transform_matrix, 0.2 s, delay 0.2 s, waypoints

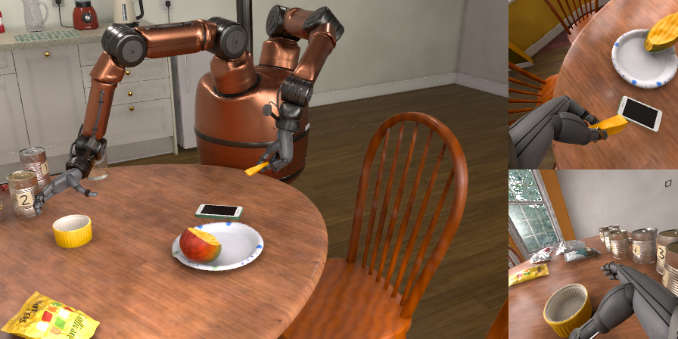R -43 -743 71, 78 -40 -48, -46 -89 -2, 81, tips 13 -31 90, 17 109 90, 3 110 91, -10 110 88. L 297 -366 120, -71 -28 -65, -69 10 71, 1, tips 12 -29 106, 13 -48 107, 5 -36 61, -8 -34 54. Camera 1051 -1456 665, -54 75 -39, 82 58 -2
right matrix: 0.418 -0.463 0.782 -0.043 -0.239 -0.886 -0.397 -0.743 0.877 -0.021 -0.481 0.071; gripper: 0.081; thumb: 0.013 -0.031 0.090; index: 0.017 0.109 0.090; middle: 0.003 0.110 0.091; ring: -0.010 0.110 0.088
left matrix: 0.138 -0.692 -0.709 0.297 -0.954 0.100 -0.283 -0.366 0.267 0.715 -0.646 0.120; gripper: 0.001; thumb: 0.012 -0.029 0.106; index: 0.013 -0.048 0.107; middle: 0.005 -0.036 0.061; ring: -0.008 -0.034 0.054

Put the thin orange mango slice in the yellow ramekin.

right matrix: 0.425 -0.460 0.780 -0.017 -0.236 -0.888 -0.395 -0.759 0.874 -0.016 -0.486 0.056; thumb: 0.013 -0.019 0.099; index: 0.017 0.099 0.098; middle: 0.003 0.098 0.100; ring: -0.011 0.098 0.098
left matrix: 0.138 -0.692 -0.709 0.298 -0.954 0.100 -0.283 -0.366 0.267 0.715 -0.646 0.120; gripper: 0.000; thumb: 0.012 -0.038 0.104; index: 0.014 -0.041 0.105
